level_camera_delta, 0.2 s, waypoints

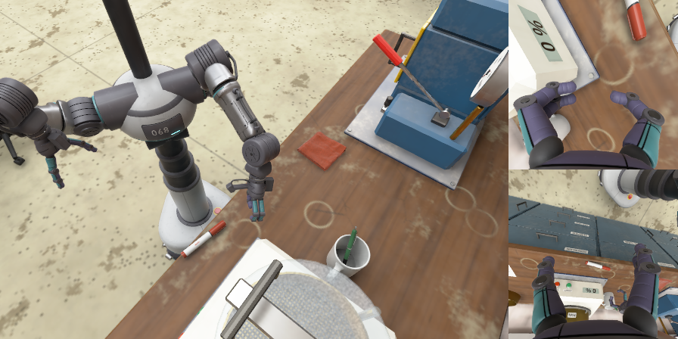R -374 513 342, 17 98 -6, 34 0 94, 83, tips 0 -50 96, 8 49 97, -8 49 97. L 2 636 287, -10 88 -46, -25 42 87, 33, tips 0 23 84, 8 -21 85, -8 -22 85. Camera 738, 1 84 55, 100 -1 0

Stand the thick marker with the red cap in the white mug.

R500500500 L461524506515478522499t500500500i500500500m500500500
